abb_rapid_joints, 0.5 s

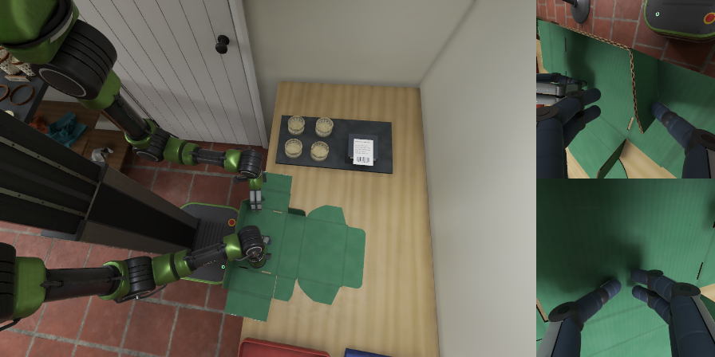R joints -27 2 83 -20 -90 -61, 448 -33 823, 9 34 -94, -2 94 34, 11, tips 0 -14 144, 12 14 146, -12 14 146. L joints -4 -11 103 -5 -93 -78, 396 132 868, 8 -57 -82, -12 81 -57, 60, tips 0 39 146, 12 -37 147, -12 -37 147. Torso joints 752. Base. Camera 565 -126 1881, -13 33 -93, 99 15 -9
T_ROB_R: MoveAbsJ [-27.0,2.2,83.1,-20.0,-90.3,-60.6], vmax, fine, tool0;
T_ROB_R: g_MoveTo 11.5;
T_ROB_R: Set_thumb [0.0,-14.1,144.4];
T_ROB_R: Set_index [11.5,14.5,146.5];
T_ROB_R: Set_middle [-11.5,14.5,146.4];
T_ROB_L: MoveAbsJ [-3.8,-11.0,102.6,-4.8,-92.9,-78.2], vmax, fine, tool0;
T_ROB_L: g_MoveTo 59.7;
T_ROB_L: Set_thumb [0.0,39.4,145.6];
T_ROB_L: Set_index [11.5,-37.5,146.5];
T_ROB_L: Set_middle [-11.5,-37.5,146.5];
Set_torso [752.5];
Set_base [0.0,0.0,0.0];

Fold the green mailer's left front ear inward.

T_ROB_R: MoveAbsJ [-26.9,2.2,80.9,-19.8,-88.4,-60.2], vmax, fine, tool0;
T_ROB_R: g_MoveTo 41.8;
T_ROB_R: Set_thumb [0.0,-44.1,149.6];
T_ROB_R: Set_index [11.5,14.5,146.6];
T_ROB_R: Set_middle [-11.5,14.5,146.6];
T_ROB_L: MoveAbsJ [-12.6,-7.5,98.2,-4.9,-91.9,-80.2], vmax, fine, tool0;
T_ROB_L: g_MoveTo 58.1;
T_ROB_L: Set_thumb [0.0,37.3,145.6];
T_ROB_L: Set_index [11.5,-37.3,146.3];
T_ROB_L: Set_middle [-11.5,-37.3,146.3];
Set_torso [751.3];
Set_base [0.0,-0.1,0.0];
